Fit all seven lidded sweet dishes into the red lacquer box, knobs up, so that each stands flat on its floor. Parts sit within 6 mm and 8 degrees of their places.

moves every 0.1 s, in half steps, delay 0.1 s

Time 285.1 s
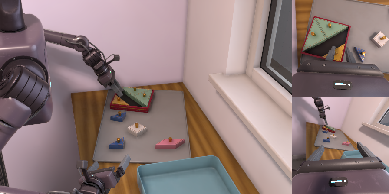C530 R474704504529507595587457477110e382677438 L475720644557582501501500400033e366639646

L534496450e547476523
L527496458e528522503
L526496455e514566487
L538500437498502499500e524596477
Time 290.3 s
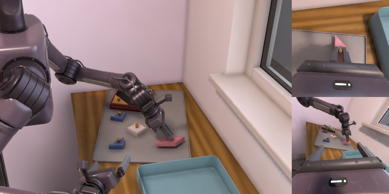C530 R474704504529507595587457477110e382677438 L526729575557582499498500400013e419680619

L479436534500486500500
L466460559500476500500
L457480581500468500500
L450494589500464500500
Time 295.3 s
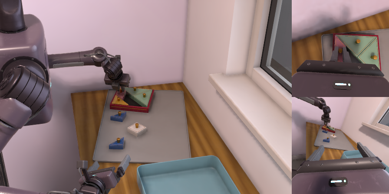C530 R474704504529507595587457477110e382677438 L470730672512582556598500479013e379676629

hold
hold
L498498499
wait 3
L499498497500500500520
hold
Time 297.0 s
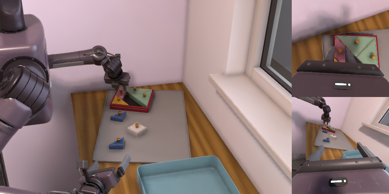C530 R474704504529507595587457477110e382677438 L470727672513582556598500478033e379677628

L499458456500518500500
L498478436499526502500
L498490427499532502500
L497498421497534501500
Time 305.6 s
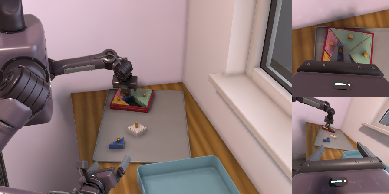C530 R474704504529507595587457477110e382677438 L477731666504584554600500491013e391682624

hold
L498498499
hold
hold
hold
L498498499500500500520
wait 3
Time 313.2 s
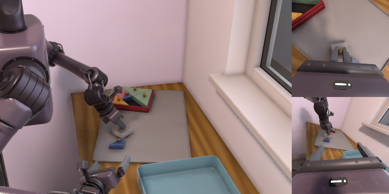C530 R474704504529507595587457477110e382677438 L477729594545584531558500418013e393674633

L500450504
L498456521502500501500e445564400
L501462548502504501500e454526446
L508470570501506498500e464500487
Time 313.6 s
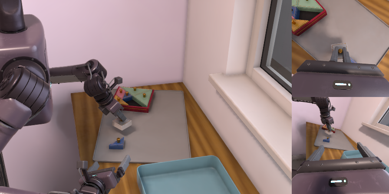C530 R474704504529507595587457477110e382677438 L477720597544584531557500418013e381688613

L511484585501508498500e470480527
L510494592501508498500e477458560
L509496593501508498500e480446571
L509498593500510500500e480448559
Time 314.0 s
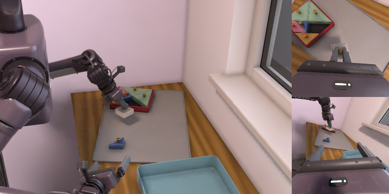C530 R474704504529507595587457477110e382677438 L479717613546584529553500415013e377684619

L510498592500510500500e483456545
L510496592501508498500e487462534
L510496592501508498500e492470528
L509498589500510500500e498476524
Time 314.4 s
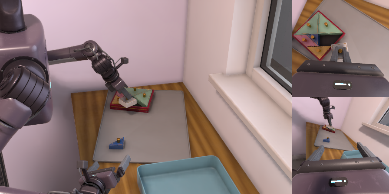C530 R474704504529507595587457477110e382677438 L481717634549584525546500411013e373674630

L508500579500508500500
L505506562500506500500
L502520535
L500526513
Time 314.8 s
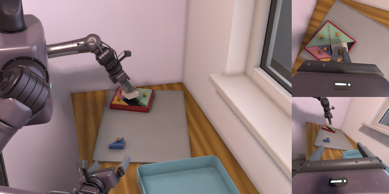C530 R474704504529507595587457477110e382677438 L483718652550584522541500409013e373669634

L497524501
L497516496
L499510497
L499504497
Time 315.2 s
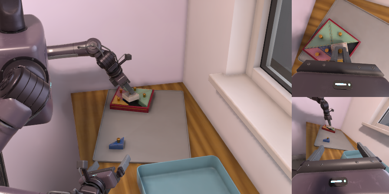C530 R474704504529507595587457477110e382677438 L483723654550584522540500409013e372669633

hold
hold
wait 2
L498500499
L499504497
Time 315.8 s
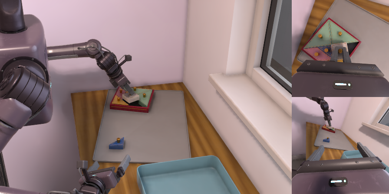C530 R474704504529507595587457477110e382677438 L484724654550584522541500409013e372670633

L499506497501502498500
L499506497
L498508499
L498508499
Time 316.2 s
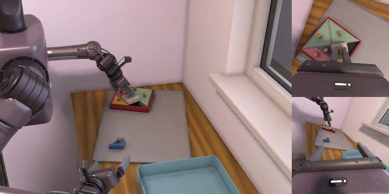C530 R474704504529507595587457477110e382677438 L484726654551583522540500408013e372670633

L499508497
L498508499
L498508499
L498510499
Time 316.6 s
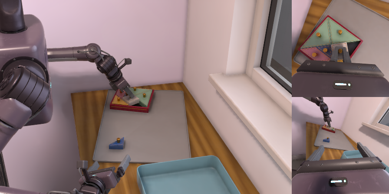C530 R474704504529507595587457477110e382677438 L484729654551583522540500408013e371670632

L498510499e501508494
L498508499e502508492
L498508499
hold
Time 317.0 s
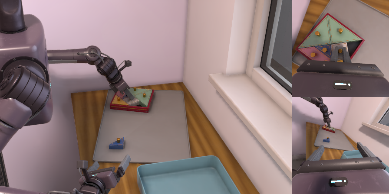C530 R474704504529507595587457477110e382677438 L484731654551583522540500408013e371671631

hold
L498502499499500502520
hold
hold
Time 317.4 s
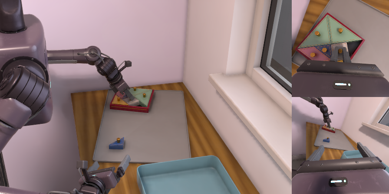C530 R474704504529507595587457477110e382677438 L484731654551584522540500408013e372671631

hold
hold
hold
hold
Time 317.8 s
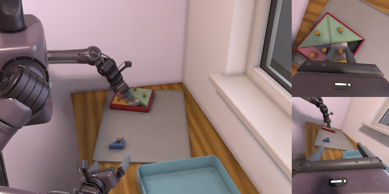C530 R474704504529507595587457477110e382677438 L484732654550584521540500408033e372671631

L499488497
L497476496
L498458492501502498500
L498444483500506500500
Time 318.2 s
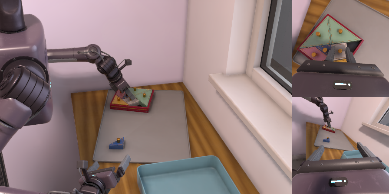C530 R474704504529507595587457477110e382677438 L483728654550584521540500408033e372671632

L495452463500516500500
L492472439500526500500e488492501
L489488424502534501500e486496497
L489496419500536500500
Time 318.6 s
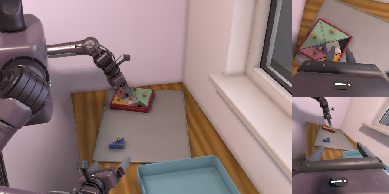C530 R474704504529507595587457477110e382677438 L482720644553584514526500403033e370668633

L488500416499536502500
L488498416500536500500
L488500416500534500500
L486498416500534500500e499502497
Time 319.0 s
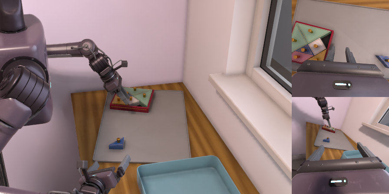C530 R474704504529507595587457477110e382677438 L480720623554584498495500400033e367667633

L486498416500536500500e504504497
L485500417499536502500e508502502
L487500418499536502500e512506502
L487498418500536500500
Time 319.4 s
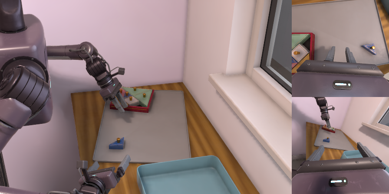C530 R474704504529507595587457477110e382677438 L477720607552584485471500404033e368667633

L484498419500536500500
L485498417500536500500
L485502417500534500500
L484504419498534499500
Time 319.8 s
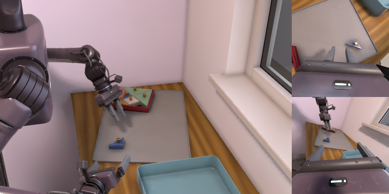C530 R474704504529507595587457477110e382677438 L474720587545584470444501417033e374670633

L485512431499530502500
L489520444500524500500
L493518467500516500500e510520485
L496512486
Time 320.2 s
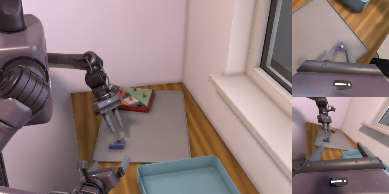C530 R474704504529507595587457477110e382677438 L472724575538584463430500429033e377673632

hold
hold
hold
hold
L501506498
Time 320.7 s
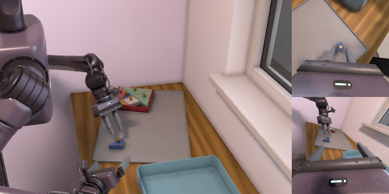C530 R474704504529507595587457477110e382677438 L472725574538585462429500430033e378675630

L503514495
L508528489
L512538486
L508530489
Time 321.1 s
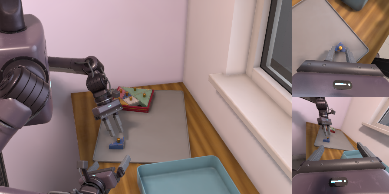C530 R474704504529507595587457477110e382677438 L473728573538584462429500429033e378676629

L504516493
L502506496
L499502497498502499500
hold
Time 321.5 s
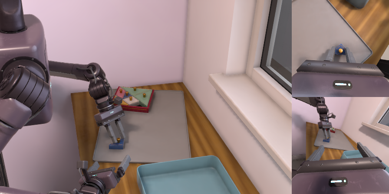C530 R474704504529507595587457477110e382677438 L474733571538585462429500429033e379678627

L497498501500500500467
hold
hold
L498500499
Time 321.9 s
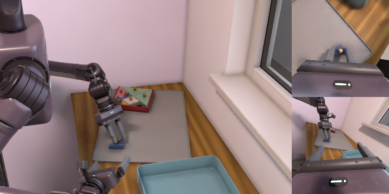C530 R474704504529507595587457477110e382677438 L474733571538584461429500430033e379678627

hold
hold
hold
hold
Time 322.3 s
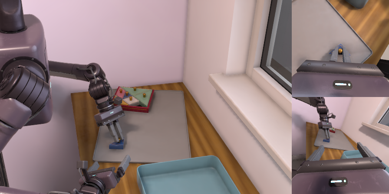C530 R474704504529507595587457477110e382677438 L474733571538584461429500430013e379678627

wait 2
L498486499
L500470500
L501444503500498500500
L501426507500494500500e519490515
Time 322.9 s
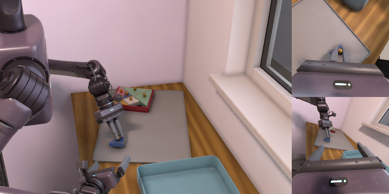C530 R474704504529507595587457477110e382677438 L474727572538584462429500429013e381677629

L504436518500486500500e512492511
L508460527500476500500
L511482538500468500500
L513494543500464500500
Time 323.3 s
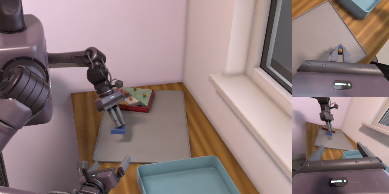C530 R474704504529507595587457477110e382677438 L476717578544584469442499418013e381675631

L514498546501462498500
L512500545501462498500
L512498545500462500500
L512498545500462500500
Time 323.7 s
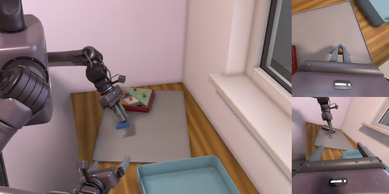C530 R474704504529507595587457477110e382677438 L479717587550584481465500406013e378674631

L512500545500462500500e495510488
L510500544500462500500
L510498544502462501500
L509498546502462501500
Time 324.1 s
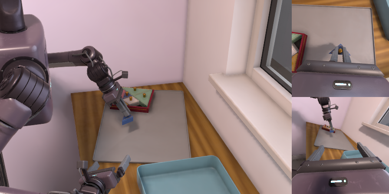C530 R474704504529507595587457477110e382677438 L482717598554584498497500400013e377676629

L509498546500462500500
L509498546501462498500
L509498546501462498500e514520482
L509498546500462500500e521524477
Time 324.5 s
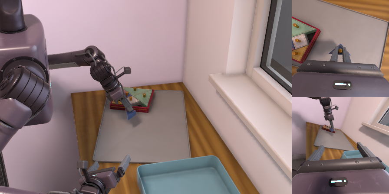C530 R474704504529507595587457477110e382677438 L485717607553584512523500403013e379677628

L509498543500462500500e528524477
L509500543502462501500e530524473
L508500545502462501500e533528468
L508496545500462500500e537538452
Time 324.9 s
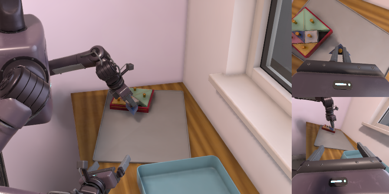C530 R474704504529507595587457477110e382677438 L487717619545584529553500415013e386684621

L508498545500462500500e530544435
L507498542500462500500e524536438
L505498541500462500500e519520465
L506498544502462501500e520506488
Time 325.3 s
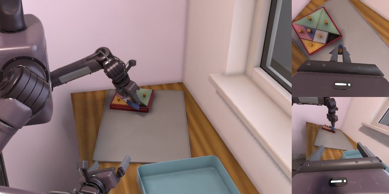C530 R474704504529507595587457477110e382677438 L489717627537585539573499432013e391691610

L505498546502462501500e524500502
L504498543501464498500e530498507
L506496544501464498500e534496509
L505496541500462500500e534494509
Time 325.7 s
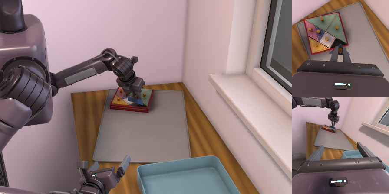C530 R474704504529507595587457477110e382677438 L490717637524584548589500455013e396691608

L503498536500466500500e530492512
L504504531500472500500
L500516521500482500500
L500528509501492498500
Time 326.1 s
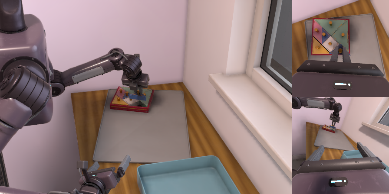C530 R474704504529507595587457477110e382677438 L492719646511585552598500479013e403689611

L498526504
L498518499500500500500
L497512496
L499506497
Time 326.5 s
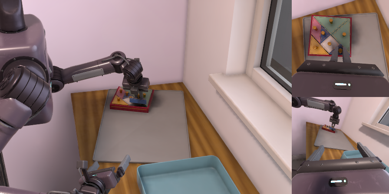C530 R474704504529507595587457477110e382677438 L492724646511584553598500480013e402688615

hold
hold
hold
L498498499500496500500
L497498501500490500500
